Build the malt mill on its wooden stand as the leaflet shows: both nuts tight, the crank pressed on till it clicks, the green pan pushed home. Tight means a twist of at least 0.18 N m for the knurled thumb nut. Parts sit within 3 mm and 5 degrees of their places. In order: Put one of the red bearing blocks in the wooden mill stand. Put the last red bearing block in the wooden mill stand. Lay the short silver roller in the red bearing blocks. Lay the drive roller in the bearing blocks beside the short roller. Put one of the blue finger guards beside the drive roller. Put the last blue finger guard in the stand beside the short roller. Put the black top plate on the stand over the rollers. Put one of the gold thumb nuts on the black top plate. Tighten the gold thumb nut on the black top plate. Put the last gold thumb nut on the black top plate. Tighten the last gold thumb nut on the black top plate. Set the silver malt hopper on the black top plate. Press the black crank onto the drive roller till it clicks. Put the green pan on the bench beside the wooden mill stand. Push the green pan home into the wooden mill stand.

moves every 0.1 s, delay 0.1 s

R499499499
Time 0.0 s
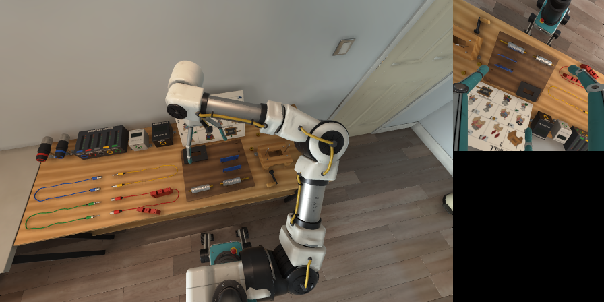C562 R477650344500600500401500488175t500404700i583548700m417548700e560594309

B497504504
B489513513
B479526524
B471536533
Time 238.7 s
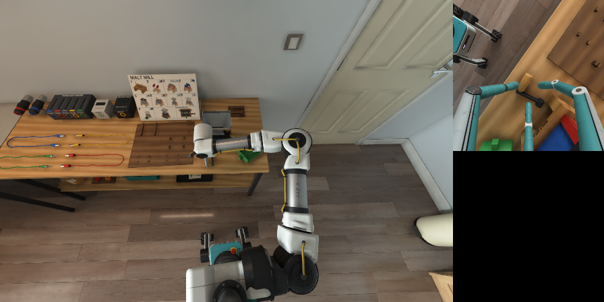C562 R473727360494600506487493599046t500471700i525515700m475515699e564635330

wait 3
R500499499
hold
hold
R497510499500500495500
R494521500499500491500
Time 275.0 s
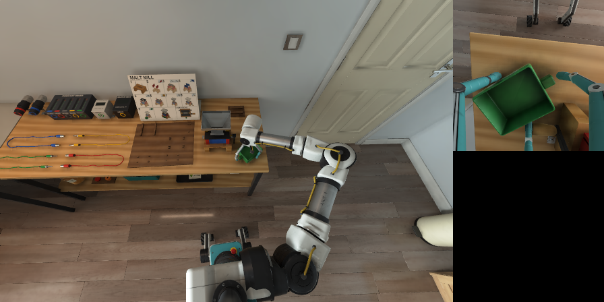C562 R533738376500600500408500539124t500433699i560535700m441534700e600641318

Rt500505500i497498500m504497500
Rt500505500i497498500m504497500
Rt500505500i497498500m504497500
Rt500500501i497498500m499500500
Rt500499500i497498500
Ri497498500
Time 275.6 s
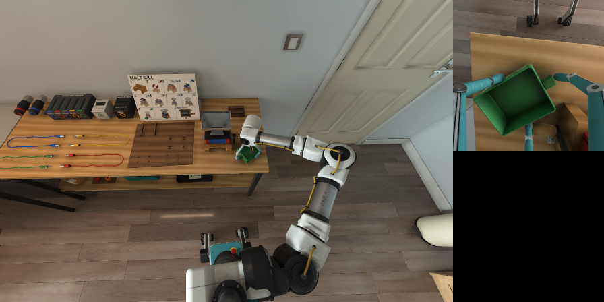C562 R533738376500600500408500539115t500437700i556532700m444533700e600641318

Rt500499500i497498500
Ri496498500
hold
Ri496498500
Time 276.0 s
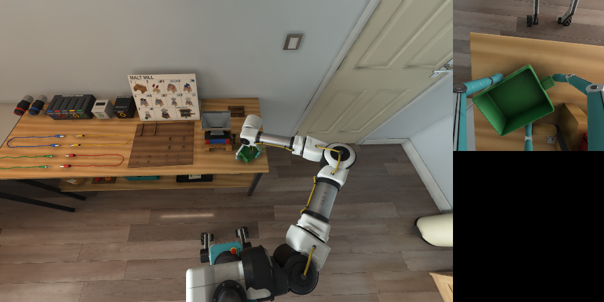C562 R533738376500600500408500539114t500436700i552530700m443533700e600641318

Rt500499500i496498500
Ri496498500
Ri496498500
Ri496498500
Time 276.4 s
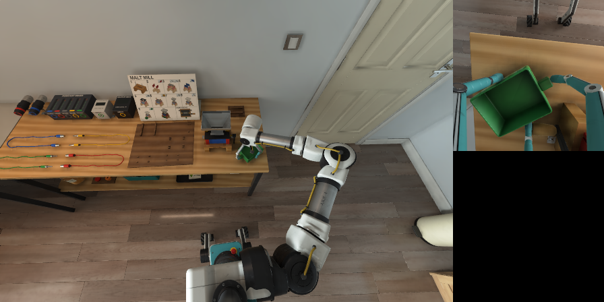C562 R533738376500600500408500539112t500435700i548528700m443533700e600641318

Ri496497500
Rt500499500i496497500
Ri496497500
Ri496498500
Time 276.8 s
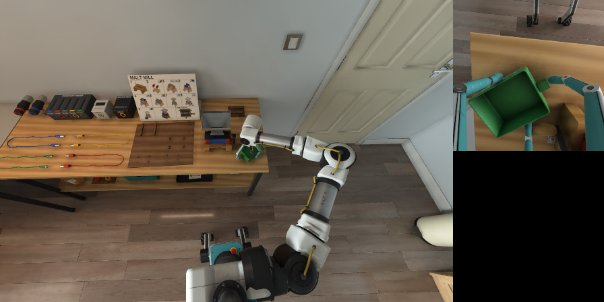C562 R533738376500600500408500539109t500434700i544525700m443533700e600641318

Ri496498500
Rt500499500i496498500
Ri496498500
Ri496497500
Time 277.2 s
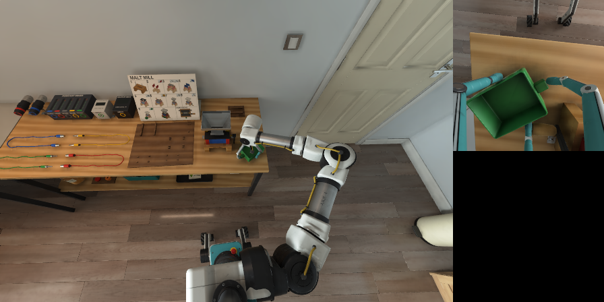C562 R533738376500600500408500539106t500433700i540523700m443533700e600641318

Rt500499500i495497500
Ri495497500
Ri495498500
Rt500499500i495497500
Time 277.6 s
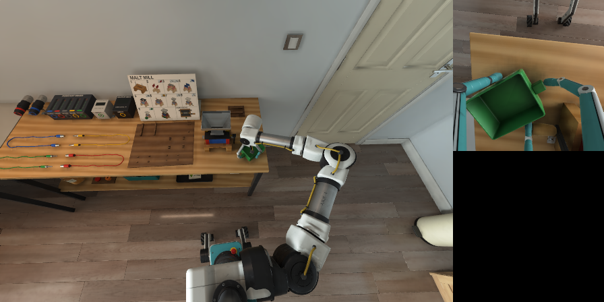C562 R533738376500600500408500539103t500433700i535520700m443533700e600641318

Ri495497500
Ri495497500
Rt500499499i495497499
Ri494497499
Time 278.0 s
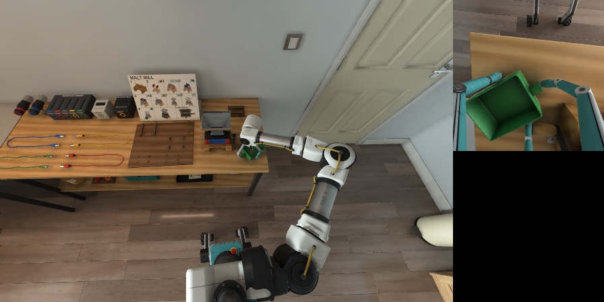C562 R533738376500600500408500539099t500432700i530517700m443533700e600641318

Rt500499500i495497500
Ri496498500
Ri496497500
Ri495497500
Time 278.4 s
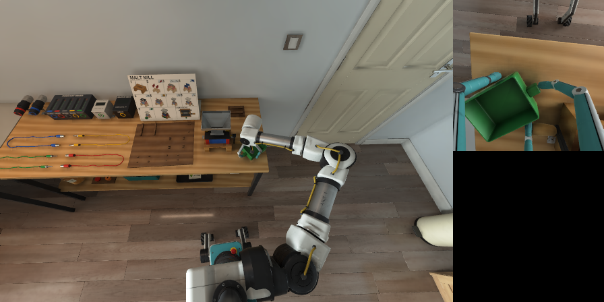C562 R533738376500600500408500539096t500431700i525514700m443533700e600641318

Ri495497500
Ri495497500
Ri495497500
Ri495497500
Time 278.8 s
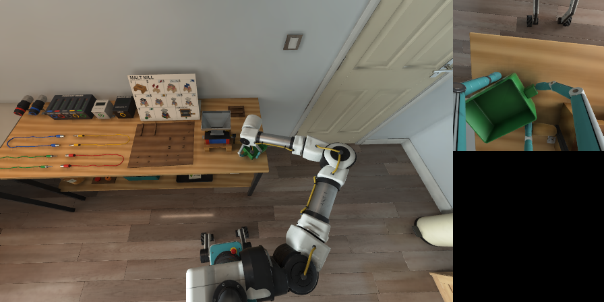C562 R533738376500600500408500539092t500431700i519511700m443533700e600641318

Ri495497500
Ri495497500
Ri495497500
Ri495497500
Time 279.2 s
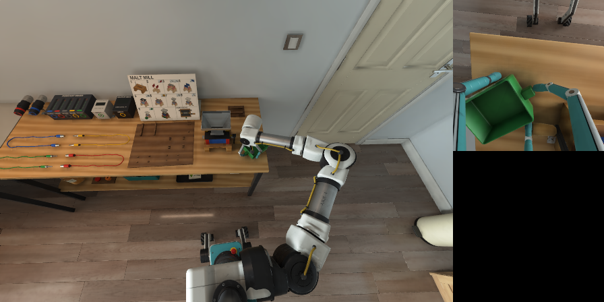C562 R533738376500600500408500539088t500431700i514508700m443533700e600641318

Ri494497500
Ri494497500
R499497499i494497499
R499489499i494497499
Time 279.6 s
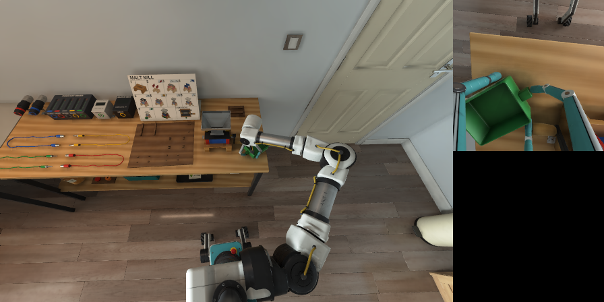C562 R533738376500600500408500539083t500431700i507504700m443533700e600641318

R499481499t500506500i492496496m508495500
R499482498t500513500i486492493m517490500
Rt500520500i481489490m525486499
Rt500518500m521487499
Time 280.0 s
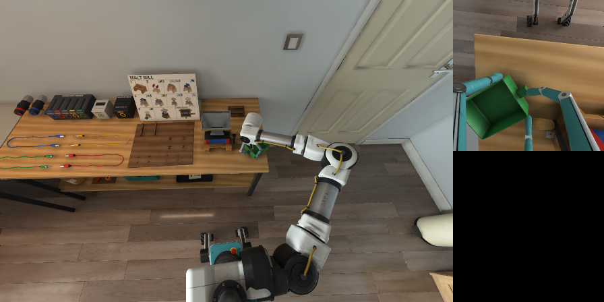C562 R532733376500600500408500539073t500435700i495498695m450531700e601639317

Rt500520499i490494496m519481498
Rm516477497
Ri497498500m515475497
R502492501m515474498
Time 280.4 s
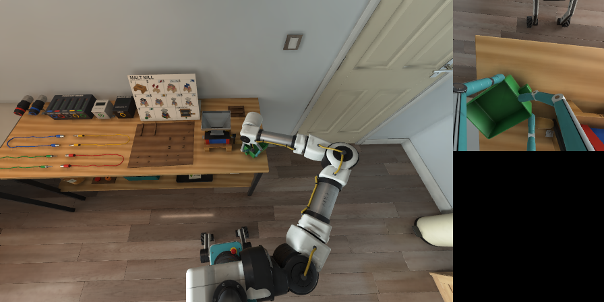C562 R532733376500600500408500539079t500438699i484491690m453535700e601639317

R506482504500499500500
R514472511500497500500t500509500i499500500m509489500
R523467519500496500500t500501500i501501500m501501500e506491494
R526475521500496500500t500499500i502501500m500501500e505493495
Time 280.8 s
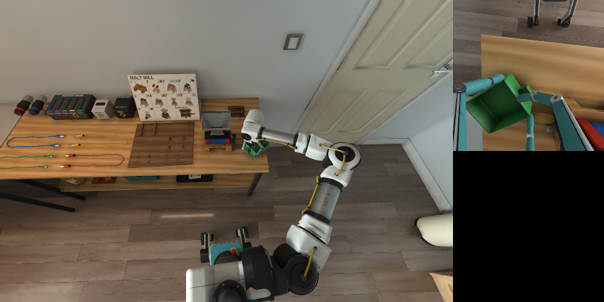C562 R536727378500600500407500538081t500437699i483491690m451534700e602637316

R522492518t500499500i503501500m499501500e502498498
R514504511500498499500t500498500i503502500m499500500e501504500
R506506505t500498500i503502501m498501500
Rt500492500i516510505m491502500
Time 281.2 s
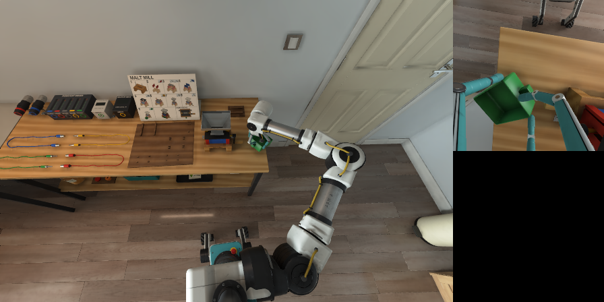C562 R543725384500600500406500535082t500435699i486492690m451536700e603637315

Rt500488500i530517507m486503500
Rt500484500i539522507m484504500
Rt500484500i539522504m484505499
Rt500487500i534519502m487505499
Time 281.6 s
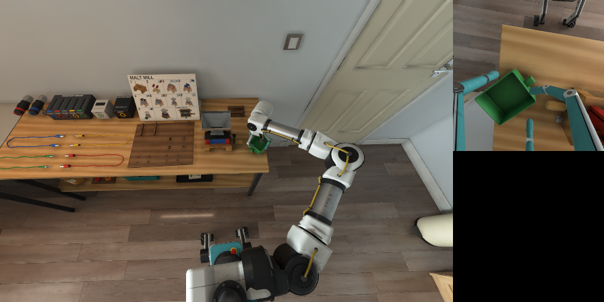C562 R543725384500600500406500534106t500420699i520512698m435539700e602637315

Rt500494500i527515501m493503500
Rt500500501i521512500m499500500
Rt500504500i517510500m503498500
Rt500504500i513508500m504497500
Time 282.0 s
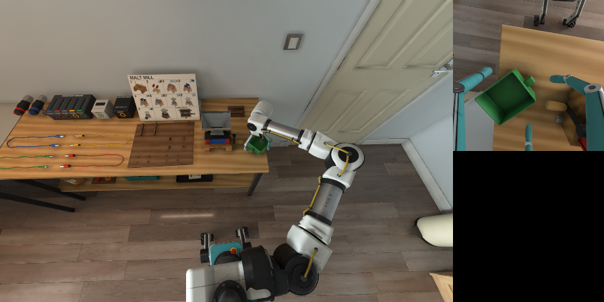C562 R543725384500600500406500534144t500412700i554531700m426543699e602637315

Rt500504500m504498500
Rt500504500m503498500
Rt500505500m504498500
Rt500505500m504498500
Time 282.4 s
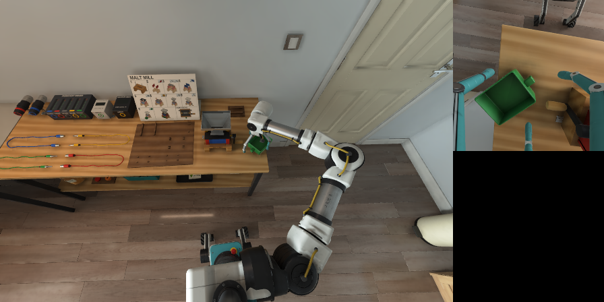C562 R543725384500600500406500534145t500418700i564537700m431540699e602637315

Rt500504500m504498500
Rt500504500
Rt500504500
R501495500501499500500
R504488503501497500500
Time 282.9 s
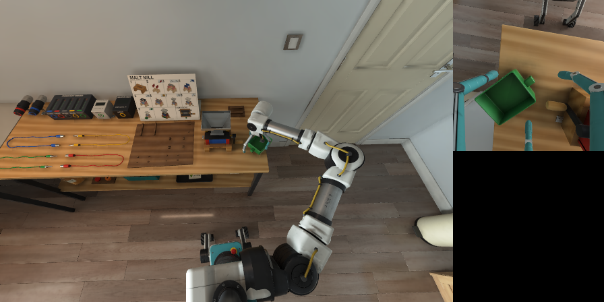C562 R543725384500600500406500534137t500425699i564537700m435538699e603637315

R510484507501495500500
R519488514500493500500
R521498516500493500500
R516510512500495500500
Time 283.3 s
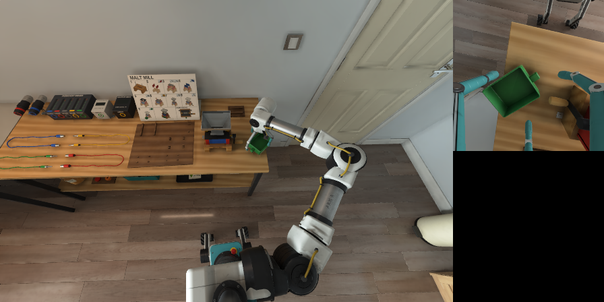C562 R548721388500600500404500527137t500425699i564537700m435538699e603637315

R508514505500497500500
R502510501
hold
hold
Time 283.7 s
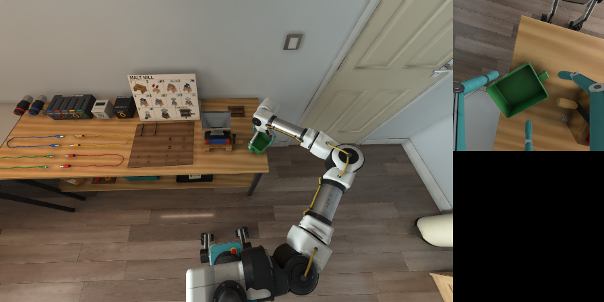C562 R550725390500600500403500525137t500425699i564537700m435538699e604639315

hold
R499508498e499503501
R499517498e498505502
R500523498
R499524499
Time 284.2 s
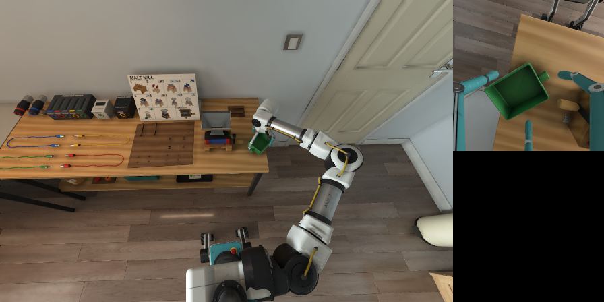C562 R550729390500600500403500525137t500425699i564537700m435538699e603640316

R500523499
R499520499
R499513498
hold
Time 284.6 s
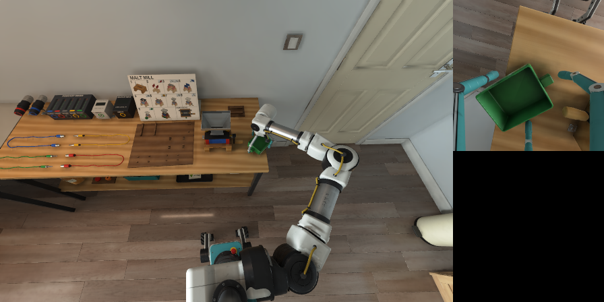C562 R550738390500600500403500525137t500425699i564537700m435538699e603644317

R499500499
Rt500503500i498499500m503498500
Rt500505500i496498500m505497500
Rt500505500m505497500
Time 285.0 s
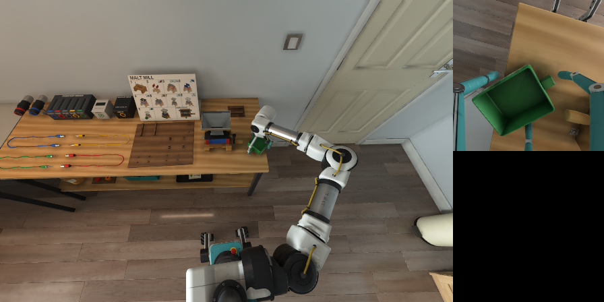C562 R550739390500600500403500525132t500428699i563536700m438536699e603644317

Rt500505500i496498500m505497500
Rt500505500i496497500m505497500
Rt500505500m505497500
Rt500505500i496497500m505497500
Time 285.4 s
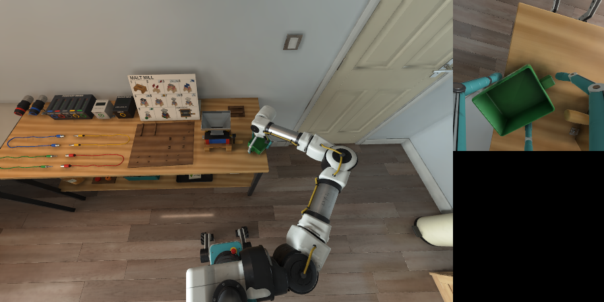C562 R550739390500600500403500525119t500434699i558533700m444533699e603644317

Rt500505500i496498500m505497500
Rt500501500i496498500m501499500
Ri496498500
Ri496498500
Rt500501500i499500500m501499500
Rt500508500i492495500m511494500
Rt500515500i484490500m519489500
R499497499t500520500i477486499m525485499
R499489499
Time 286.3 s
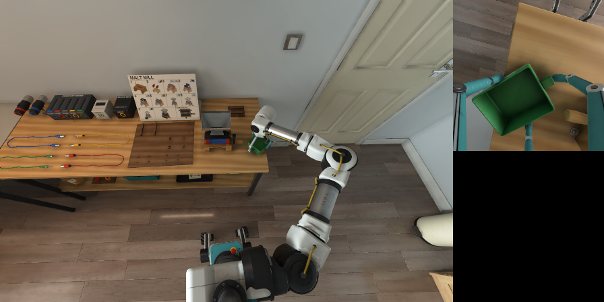C562 R550739390500600500403500525110t500438699i552530700m447532699e603644317

R499481499i478488499
R500481499
hold
hold
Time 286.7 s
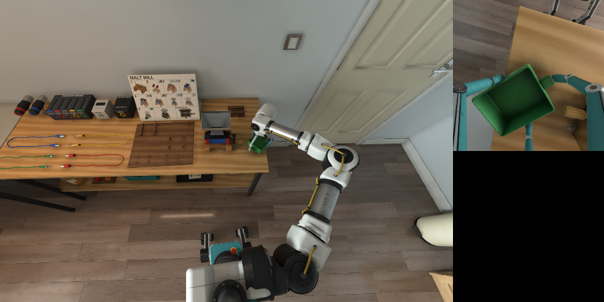C562 R550734390500600500403500525109t500438699i551530700m447532699e603643316

R499498499
hold
hold
R500490488500496499500m523484499
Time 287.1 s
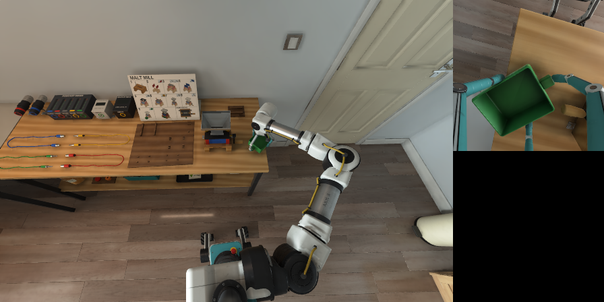C562 R550734390500600500403500525109t500438699i551530700m447532699e603642316

R500481477500493499500
R491473463500489500500e518488485
R480470453500486500500e515485486
R467473449500484500500e510485489
